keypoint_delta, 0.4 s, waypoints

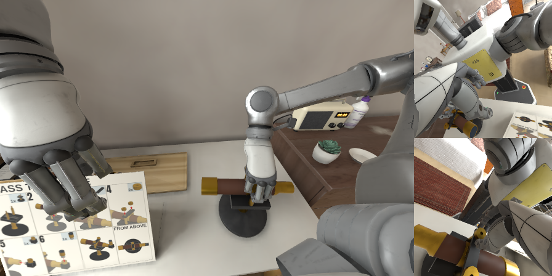R 140 358 212, 0 100 0, -12 0 -99, 24, tips 15 28 135, 25 69 135, 7 68 135, -11 43 71. L -179 183 114, 0 100 0, -66 0 75, 59, tips 12 -14 134, 26 -89 135, 7 -89 135, -11 -44 72. Base. Head -21 39. Camera 586, 0 63 78, 100 0 0

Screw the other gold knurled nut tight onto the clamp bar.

R501501501508500476492500521t502526492i498486496m499488495r500500495 L500500500497500504503500497t500500500i500500500m500500500r501500500 B500500500 E500500
